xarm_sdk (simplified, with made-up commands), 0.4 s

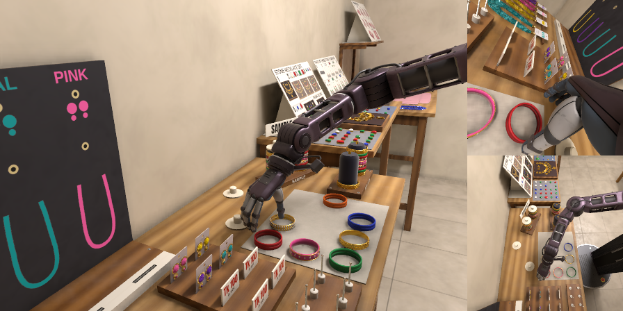R 563 15 58, 0 0 -100, 58 82 0, 73, tips 12 -4 105, 18 82 106, 4 82 106, -10 83 102, -23 82 89. Base. Camera 388 688 454, 33 -89 -32, -94 -34 -4
arm.set_servo_cartesian([563.4, 15.2, 57.5, -180.0, 0.0, 144.9])
arm.set_gripper_position(774)
arm.move_thumb(12.4, -3.8, 104.8)
arm.move_index(17.6, 82.3, 105.6)
arm.move_middle(3.7, 82.1, 105.6)
arm.move_ring(-10.1, 82.5, 102.0)
arm.move_little(-23.1, 81.5, 89.1)
base.move(0.0, 0.0, 0.0)

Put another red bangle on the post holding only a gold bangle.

arm.set_servo_cartesian([563.6, 14.0, 17.0, -180.0, 0.0, 144.9])
arm.set_gripper_position(773)
arm.move_index(17.5, 82.3, 105.3)
arm.move_middle(3.8, 81.7, 105.5)
arm.move_little(-23.3, 83.1, 89.0)
base.move(0.0, 0.2, 0.0)
